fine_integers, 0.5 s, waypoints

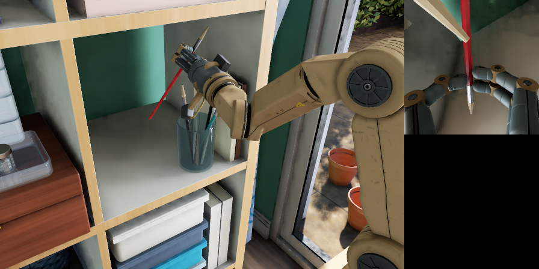R 68 -466 278, -16 -98 16, 86 -6 50, 5, tips 0 -12 107, 10 8 109, -10 7 110. Camera 440 102 514, -50 -69 -53, -82 57 3
6801,-46567,27789,13459,6314,-9797,504,0,-1215,10749,967,750,10904,-967,708,10971

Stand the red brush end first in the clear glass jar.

4327,-42454,28534,11910,5721,-13381,191,0,-1129,10746,967,594,10820,-967,539,10897
